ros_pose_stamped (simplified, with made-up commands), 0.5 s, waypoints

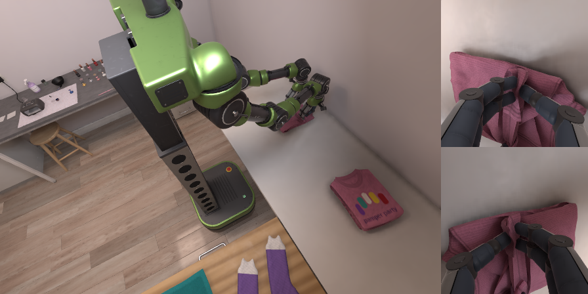R 620 -66 44, -45 1 -89, -89 0 45, 2, tips 0 -12 144, 12 8 147, -12 5 147. L 621 70 44, -45 0 -89, 89 0 -45, 1, tips 0 14 144, 12 -4 146, -12 -4 145. Base. Camera -40 -626 1009, 12 54 -83, 89 -43 -15
right_pose: {position: {x: 0.6196, y: -0.0657, z: 0.0437}, orientation: {x: 0.687, y: -0.688, z: -0.166, w: 0.162}}
right_gripper: {position: 0.0016}
right_thumb: {thumb_x: 0.0000, thumb_y: -0.0121, thumb_z: 0.1437}
right_index: {index_x: 0.0115, index_y: 0.0078, index_z: 0.1471}
right_middle: {middle_x: -0.0115, middle_y: 0.0054, middle_z: 0.1469}
left_pose: {position: {x: 0.6207, y: 0.0701, z: 0.0443}, orientation: {x: -0.687, y: -0.688, z: 0.164, w: 0.166}}
left_gripper: {position: 0.0006}
left_thumb: {thumb_x: 0.0000, thumb_y: 0.0138, thumb_z: 0.1441}
left_index: {index_x: 0.0115, index_y: -0.0037, index_z: 0.1459}
left_middle: {middle_x: -0.0115, middle_y: -0.0042, middle_z: 0.1453}
base: {forward: 0.0000, left: 0.0000, turn_left: 0.000}

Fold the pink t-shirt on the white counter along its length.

right_pose: {position: {x: 0.6196, y: -0.0657, z: 0.0436}, orientation: {x: 0.687, y: -0.688, z: -0.166, w: 0.162}}
right_gripper: {position: 0.0800}
right_thumb: {thumb_x: 0.0000, thumb_y: -0.0538, thumb_z: 0.1445}
right_index: {index_x: 0.0115, index_y: 0.0480, index_z: 0.1465}
right_middle: {middle_x: -0.0115, middle_y: 0.0469, middle_z: 0.1464}
left_pose: {position: {x: 0.6205, y: 0.0703, z: 0.0441}, orientation: {x: -0.687, y: -0.688, z: 0.164, w: 0.166}}
left_gripper: {position: 0.0827}
left_thumb: {thumb_x: 0.0000, thumb_y: 0.0534, thumb_z: 0.1445}
left_index: {index_x: 0.0115, index_y: -0.0509, index_z: 0.1459}
left_middle: {middle_x: -0.0115, middle_y: -0.0497, middle_z: 0.1457}
base: {forward: 0.0001, left: 0.0000, turn_left: 0.000}
